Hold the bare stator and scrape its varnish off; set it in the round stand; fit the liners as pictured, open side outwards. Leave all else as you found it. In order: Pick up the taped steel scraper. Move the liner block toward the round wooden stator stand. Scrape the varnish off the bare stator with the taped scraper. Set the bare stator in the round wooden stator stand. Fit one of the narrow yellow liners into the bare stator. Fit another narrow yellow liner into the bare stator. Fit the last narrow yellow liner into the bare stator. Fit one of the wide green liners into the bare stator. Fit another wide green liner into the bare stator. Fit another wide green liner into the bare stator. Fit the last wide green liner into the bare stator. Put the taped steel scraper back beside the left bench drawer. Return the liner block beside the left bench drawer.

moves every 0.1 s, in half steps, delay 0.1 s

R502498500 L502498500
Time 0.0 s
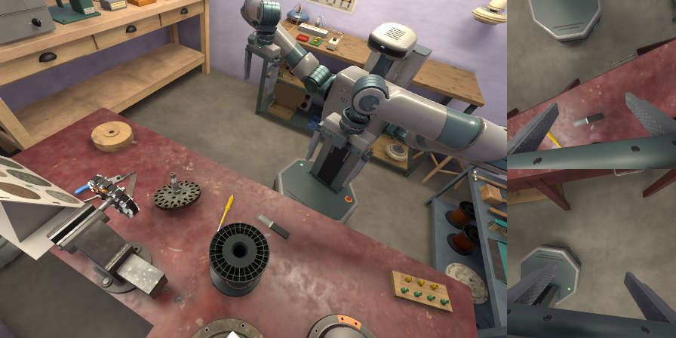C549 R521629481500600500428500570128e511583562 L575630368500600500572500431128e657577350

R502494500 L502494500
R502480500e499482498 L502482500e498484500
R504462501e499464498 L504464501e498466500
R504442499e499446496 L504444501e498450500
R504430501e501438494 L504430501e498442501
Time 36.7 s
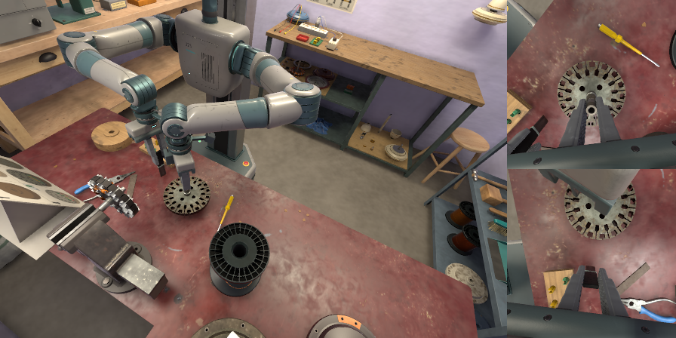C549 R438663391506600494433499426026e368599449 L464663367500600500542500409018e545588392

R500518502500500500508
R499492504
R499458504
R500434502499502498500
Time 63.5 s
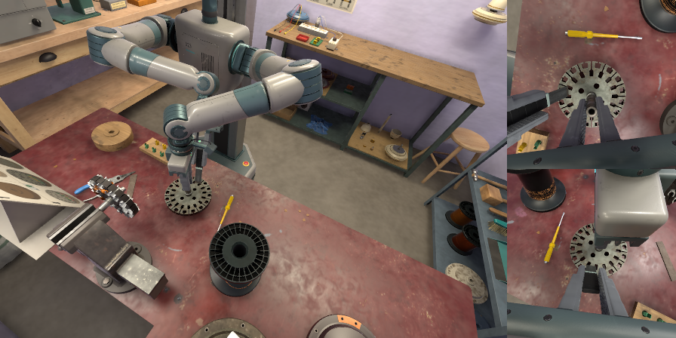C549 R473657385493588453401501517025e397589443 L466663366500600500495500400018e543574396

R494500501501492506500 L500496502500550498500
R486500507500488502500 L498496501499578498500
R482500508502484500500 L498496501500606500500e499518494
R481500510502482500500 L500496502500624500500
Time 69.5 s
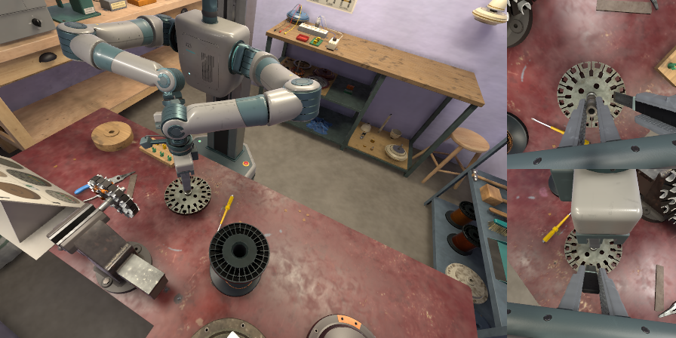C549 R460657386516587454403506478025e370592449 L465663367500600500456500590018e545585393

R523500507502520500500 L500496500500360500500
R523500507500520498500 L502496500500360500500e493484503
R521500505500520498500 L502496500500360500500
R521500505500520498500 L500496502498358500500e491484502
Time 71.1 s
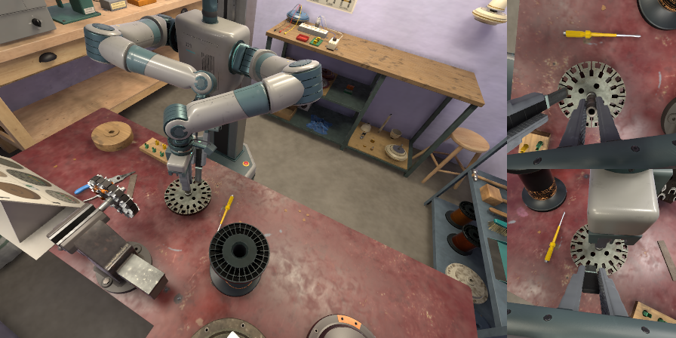C549 R472657386497588452402505517025e393588444 L466663367500600500493500400018e543574396

hold
hold
R505500495503500513500
R511500488505500524500
R511500488504498526500 L500496502500510500500
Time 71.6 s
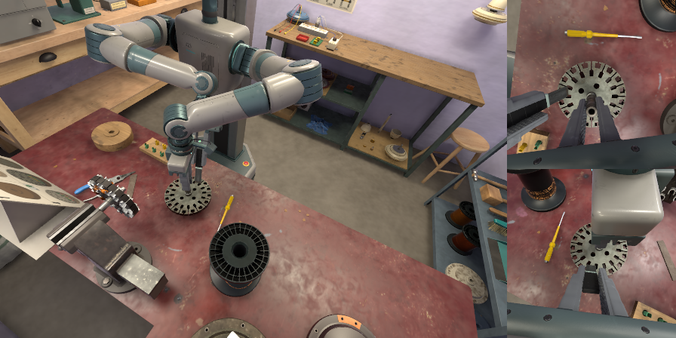C549 R472657386495588453401503517025e394588444 L466663367500600500494500400018e543574396

R506500493502496517500 L500498502500524500500
R494500501501492506500 L500496502500550498500e495510495
R486500507500488502500 L498498501500578498500
R481500510500484500500 L498498501500604498500e498522491
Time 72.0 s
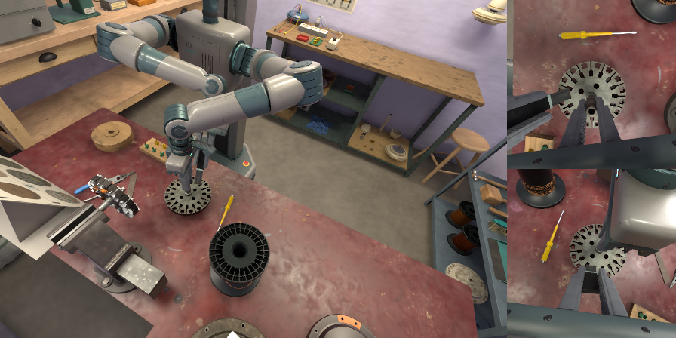C549 R473657384488587453401494515025e402586443 L466663367500600500479500402018e543574395

R481502512502482500500 L498498500500622500500e502524492
R479500510502480500500 L500498502500632500500
R477500509502480500500 L500498502500638500500e502524492
R477500509502478500500 L500496502500640500500
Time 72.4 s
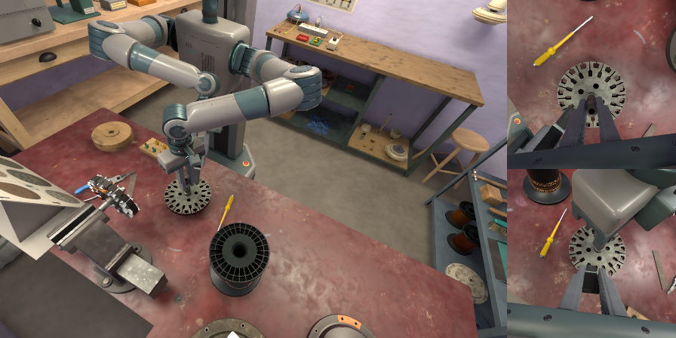C549 R471657386492587452400494505025e397586444 L465663366500600500424500435018e543577395

R477500509501478502500 L498496501502640500500e500524492
R478500507502478500500 L500496502500640500500e497520493
R476500507502480500500 L498498501500640500500
R476500505502480500500 L499498504500640500500
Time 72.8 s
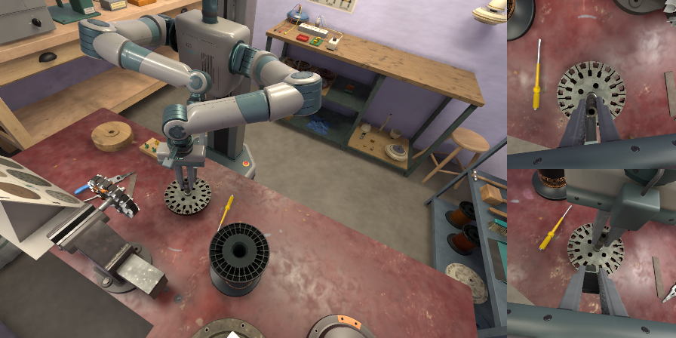C549 R467657386498587452400494493025e390586445 L465663366500600500400500506018e544580394

R477500503502480500500 L500498502500640498500e497522493
R477500503501480502500 L500498502500640500500
R477500503500480500500 L500498502500640500500e496520493
R475500502501480502500 L500498502500640500500e501516496
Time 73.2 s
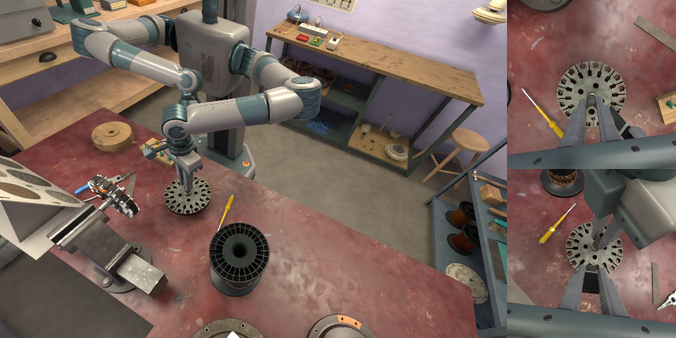C549 R464657387503588452402494482025e383587446 L465663366500600500432500573018e545583393

R476500498500480500500 L501498502500640500500
R476500498502478500500 L500498502500640500500e499516496
R478502499502478500500 L501498502500640500500
R476500496501480502500 L499498504500640500500e499516496
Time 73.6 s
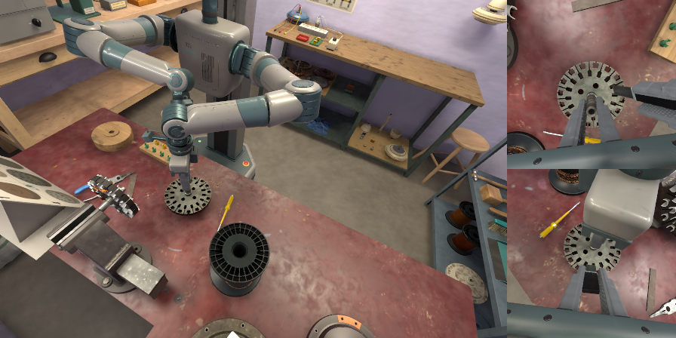C549 R461657386509588452404494471025e377588448 L465663367500600500502500600018e545586393

R479500495500480502500 L501496504500640500500
R477500495500480502500 L501498504500640500500e499516496
R477500493500480500500 L501498504500640500500
R477500493500480500500 L501498502500640498500e495516495
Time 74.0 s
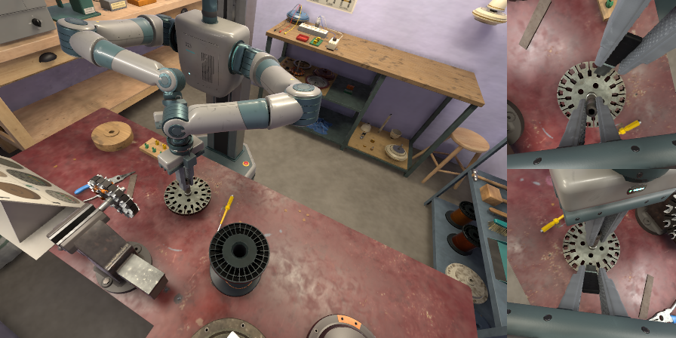C549 R457657385514588454408493461025e371589450 L465663367500600500570500571018e546588392

R478500491500480500500 L501496502500640498500e499512498
R479500491501478502500 L501496502500640500500
R480500489500480502500 L501496504500640500500e500512498
R480500489500480502500 L501496502500640498500
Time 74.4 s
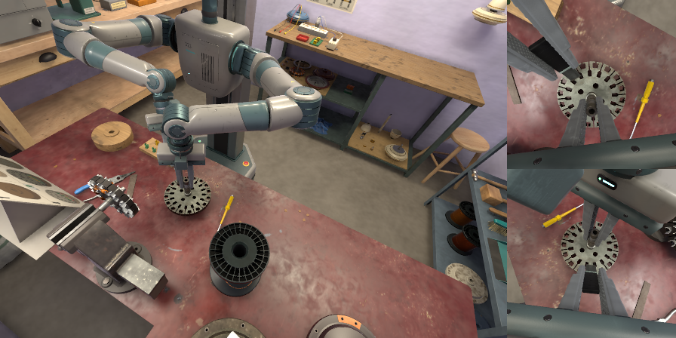C549 R454657384519588456413494450025e366591451 L465663367500600500600500503018e547590392

R482500490500480500500 L501498502500638498500e499510498
R482500490500482500500 L501498502500630498500
R484500490500484500500 L502498500500616500500
R488500491500486502500 L502498500500590500500
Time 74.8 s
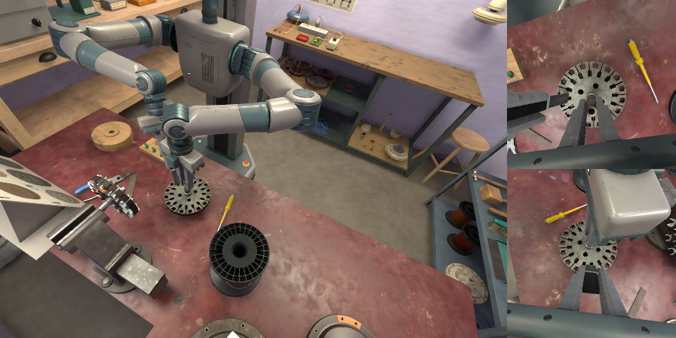C549 R451657382524588458419494441025e362593453 L465663367500600500576500435018e547592392

R493500494 L502498500500564500500e497508497
L501496502500536500500
R496500499501498502500
hold
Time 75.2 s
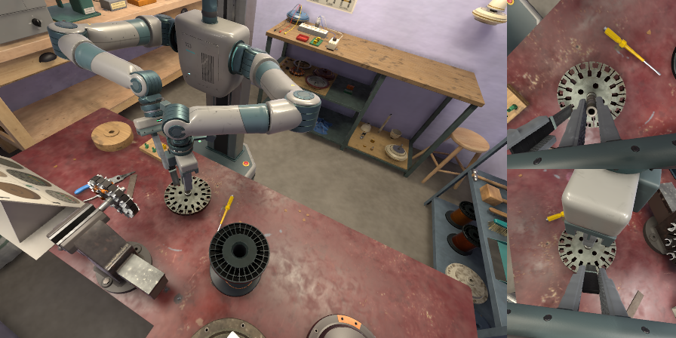C549 R450657381526587459422494437025e361594453 L465663367500600500549500413018e547593391

hold
hold
hold
R492496500507502497500 L500498502
R484492496515502495500
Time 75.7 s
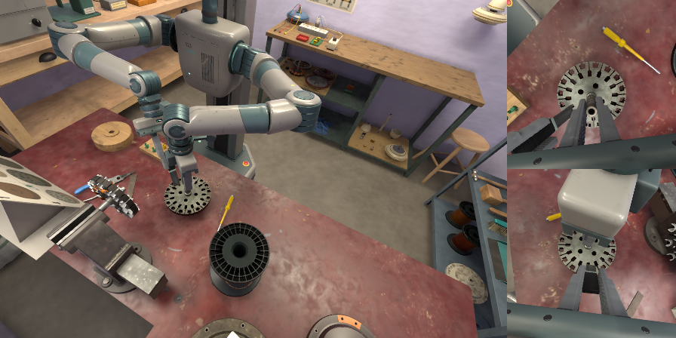C549 R450657380526588460423494437025e361594453 L466663367500600500549500413018e547593391

R479492495522500493500
R481494494523500491500
R486498497516500493500
R492500500
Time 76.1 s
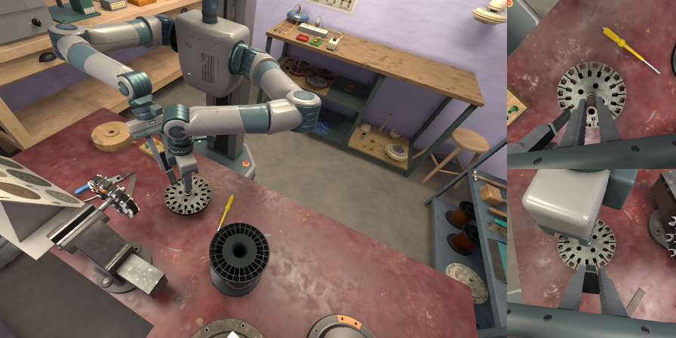C549 R447656379529591470423504437025e361595453 L466663367500600500548500413018e547593391

R497502503502502499500 L499498504498490500500
R501502506500504500500 L500498502498476500500
R504502511500508500500 L498498501500448500500e496498499
R507500516502512500500 L498498501500422500500
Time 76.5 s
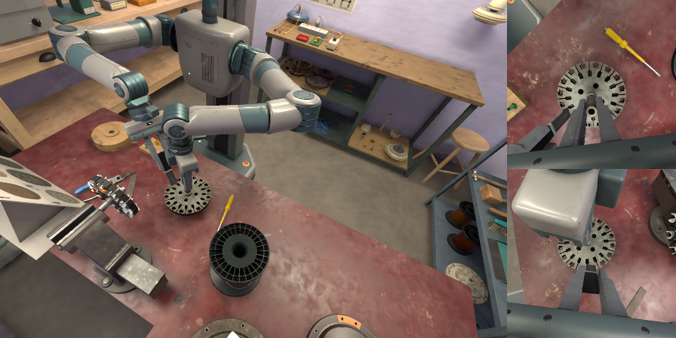C549 R447657379530591471422506438025e361596453 L465663367500600500554500416018e547593391

R510500519502516500500 L498498501500396500500e496490501
R513500522502518500500 L498498501498378500500
R515502522502518500500 L498498501498368500500
R518502521500520500500e513482497 L498498501498362500500e496494499
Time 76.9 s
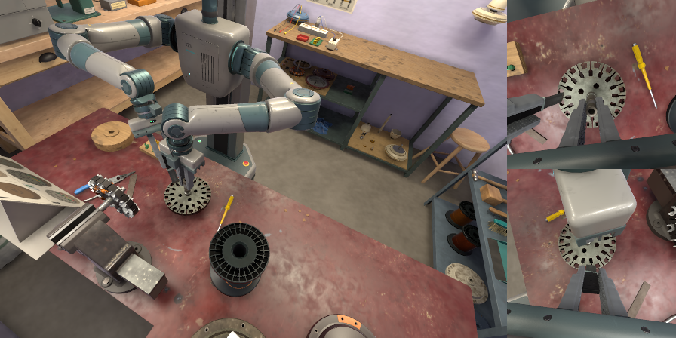C549 R448657382527591468417506445025e361595453 L465663367500600500590500457018e546592392

R518502521502520500500 L498498501500360502500e498488501
R520500521502520500500 L498498501498360501500
R520500521502520500500 L498498501500360502500
R520502519502520499500 L498498500500360500500e492490500
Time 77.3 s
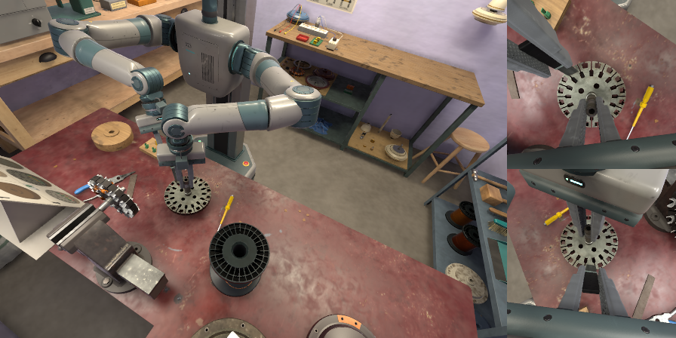C549 R451657385523591466411506454025e363591453 L465663367500600500595500530018e546590392

R521500517500520498500 L498498500500360500500
R523502518500520498500 L498498500498360500500e492488500
R523502516502520500500 L498498500498358500500e494488501
R525500516502520500500 L498498500498358500500
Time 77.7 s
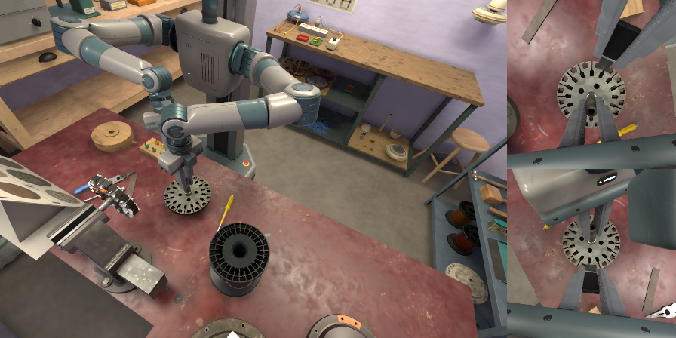C549 R454657387520591463407506464025e366589452 L465663367501600500548500588018e545588392

R524500514502522500500 L499496498498358501500e494488501
R524500512500522500500 L499496498498360501500e493484503
R524502512500520498500 L499496498498360501500
R526500510500520498500 L500496500500360500500e493486503
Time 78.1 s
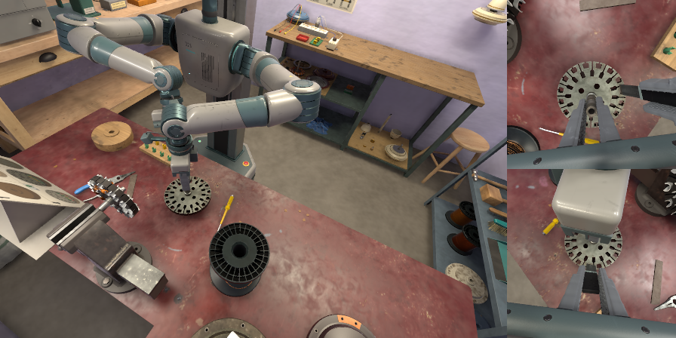C549 R458657389515591461403505476025e371587450 L465663367500600500474500597018e545586392

R525500508500520498500 L500496498500360500500e493484503
R527500508502520499500 L500496500500360500500
R527502508502520499500 L500496500500360500500e491484502
R527502506500520498500 L501496502500360500500
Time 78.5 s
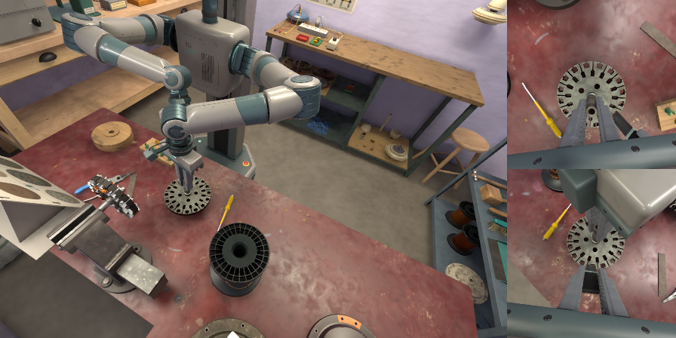C549 R462657390511591460401506487025e376585449 L465663366500600500415500552018e544583393

R528502504500520500500 L500496500500360500500e489482502
R528500502500520500500 L500496502500360500500
R527500500500520498500 L500496502500358500500e491484502
R527500500500520498500 L500498502498358500500e491482504
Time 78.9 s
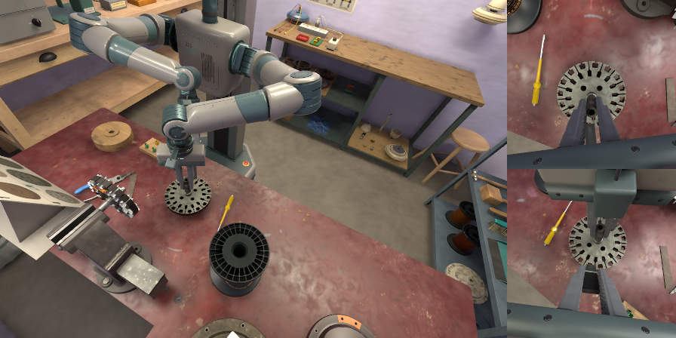C549 R466657390506591458400505498025e383584447 L465663366500600500402500479018e544580394

R525500498500522498500 L499498504498358500500
R525500498500520498500 L499498504498362500500e489480504
R523500497500520500500 L499498504500372502500
R523500497500516500500 L500498502500386500500e489482504
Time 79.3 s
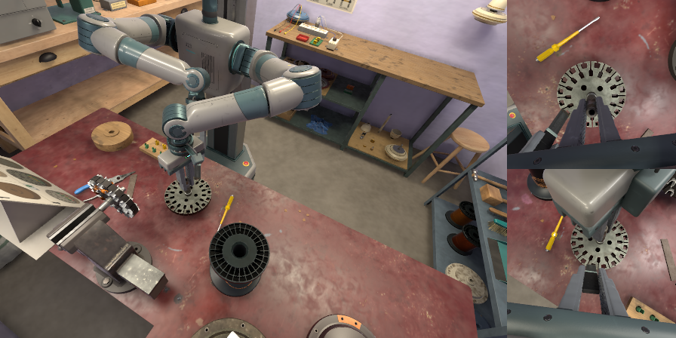C549 R470657390502591458401506509025e389583446 L466663367500600500444500417018e543577395

R517500498500512500500 L500498502500410500500
R511500498500508498500 L498498501500436500500
R506500499 L497498503500462500500
hold
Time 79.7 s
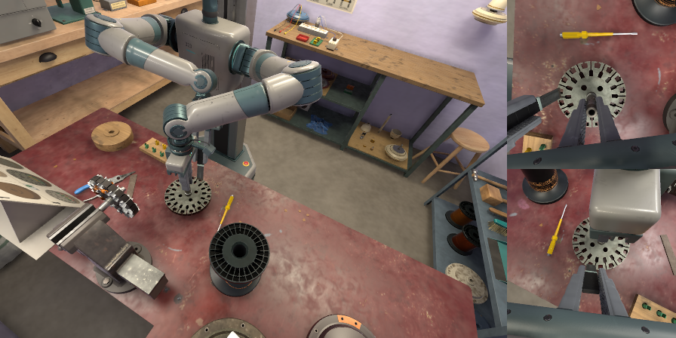C549 R473656389498591458401505516025e395582445 L466663367500600500489500401018e543574395

hold
hold
hold
R508502494503500513500 L501496502
R515502487505500524500 L502496500502502500500
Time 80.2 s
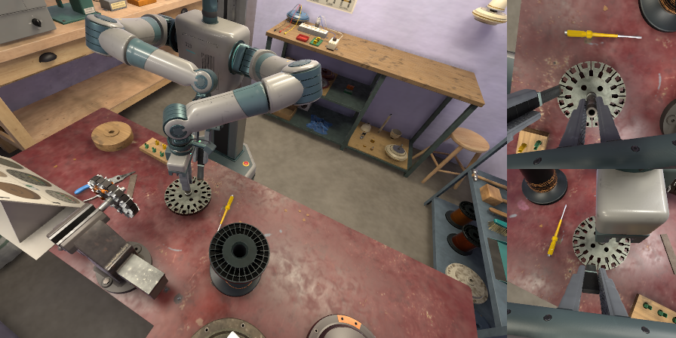C549 R473656389498591458402506517025e395582445 L466663367500600499494499400018e542574396

R513502487504498526500 L504496501502512500500
R506502493502496517500 L504496501502526500500
R494502501501492506500 L500496500500550498500e493508494
R482502506500488502500 L498496501499576498500
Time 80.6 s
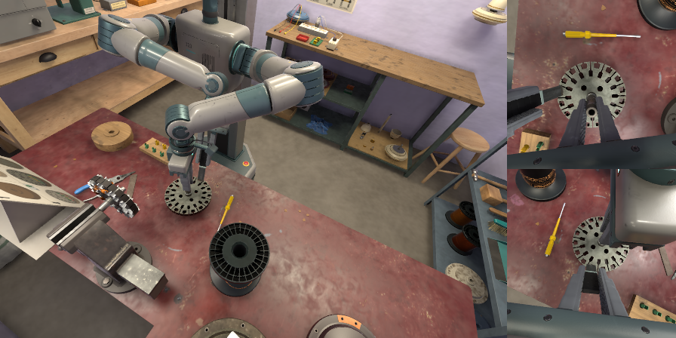C549 R476657387488591460402494516025e405581445 L466663366499600500489500401018e544575396

R477500509502484500500 L496496501499604498500
R477502511502482500500 L498496500500624500500e500524492
R477502511501480502500 L500496500500634500500
R475502511501480502500 L500496500500638500500e500524492
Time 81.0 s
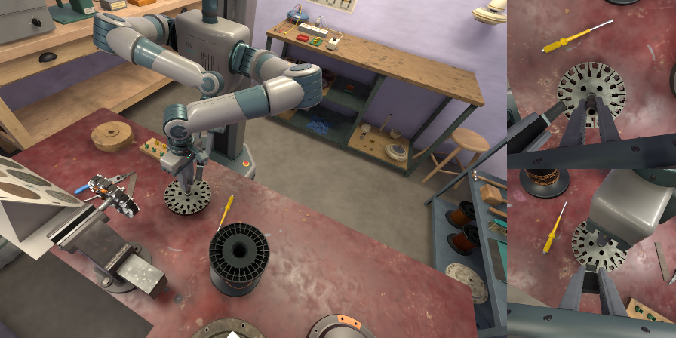C549 R473657388491591459401494509025e401581445 L466663366500600500444500417018e544577395

R473502512501480502500 L498496500500640500500
R473500510502480500500 L498496501500640498500e496524491
R471500508502478500500 L498496501500640498500e496520493
R472500506502478500500 L498496501500640500500
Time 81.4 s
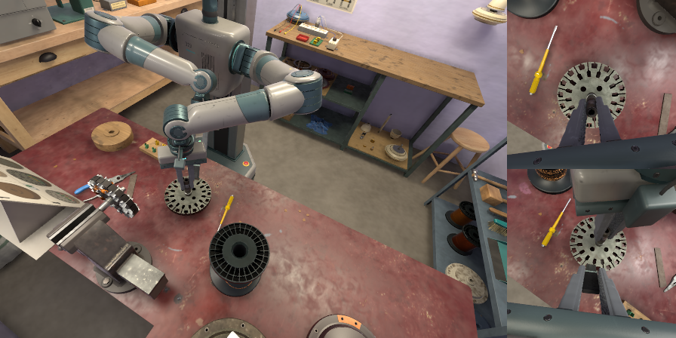C549 R470657389495591458400494498025e394580446 L466663366500600500402500478018e544580394

R472500506502478500500 L498496501500642500500e497520493
R470500505501480502500 L500496502500642500500
R473500502502480500500 L500496502500640500500e499516496
R473500502502480500500 L499496504500640500500
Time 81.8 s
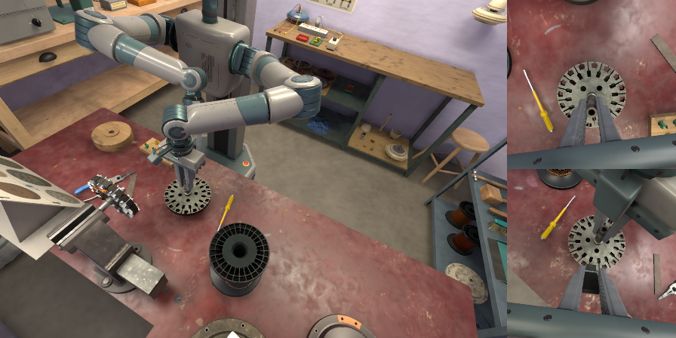C549 R465657390500591458401493486025e387581447 L465663366500600500414500552018e545583393

R471500499502480500500 L499496504500640500500
R471500499501480502500 L499496504500640500500e499516496
R472500498500480502500 L499496504500640500500
R472500496500480502500 L501496504500640500500e499516496
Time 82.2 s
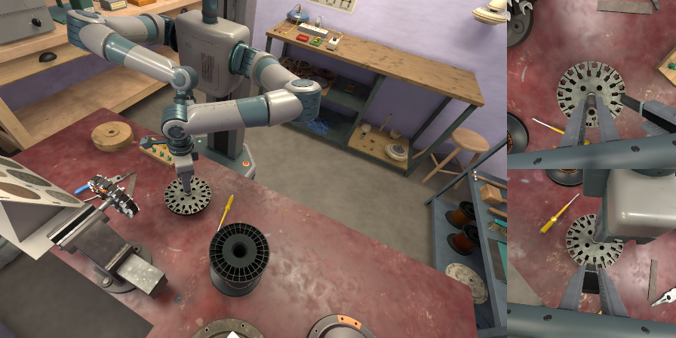C549 R461657389504591459403494475025e380582448 L465663366500600500474500596018e545586393

R472502496500480500500 L501496506500642500500e499516496
R473502494502480500500 L501496506500642500500
R475502494502478500500 L501496504500642500500e499516496
R473502492501480502500 L501496504500640500500
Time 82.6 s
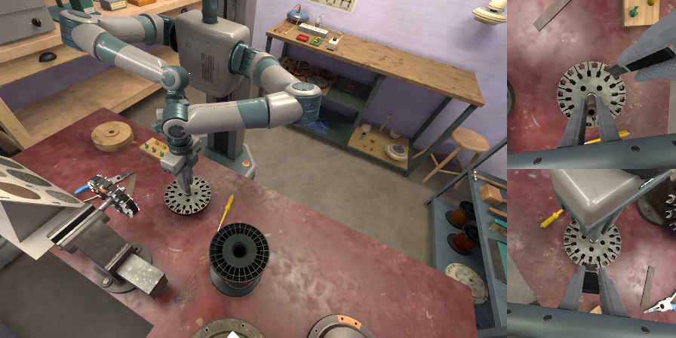C549 R457657388509591459407494465025e374584450 L465663367500600500548500588018e546588392

R474500490500480502500 L503496503500640498500e497516495
R474500488500480502500 L503496503500640498500e500512498
R474500488500480502500 L505496503500640498500
R476500486500478500500 L503496503500640498500e499512498
